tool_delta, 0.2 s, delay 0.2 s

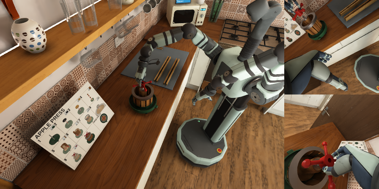R -9 725 736, 1 100 1, -42 2 -91, 17, tips 12 18 105, 13 59 105, 5 38 52, -8 36 47. L 375 781 635, 39 92 9, 91 -37 -17, 81, tips 13 10 103, 18 -89 104, 3 -89 105, -11 -90 102. Base. Camera 941, -1 75 66, 100 1 0

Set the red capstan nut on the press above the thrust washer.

R501498509497502501485t501514497i502487497m500500500r500500500 L500500500 B500500500
